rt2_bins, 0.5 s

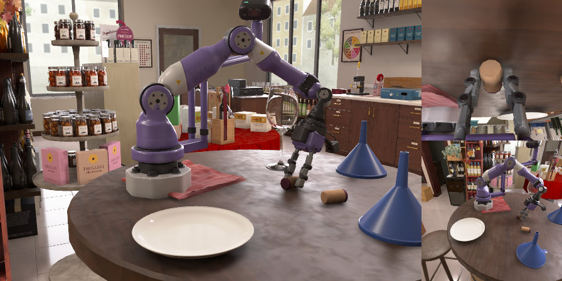R 240 207 20, -11 -42 -90, 97 -26 0, 27. Camera 662 -595 281, -63 75 -19, 76 64 0

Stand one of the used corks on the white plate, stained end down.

0 128 127 135 128 131 133 254
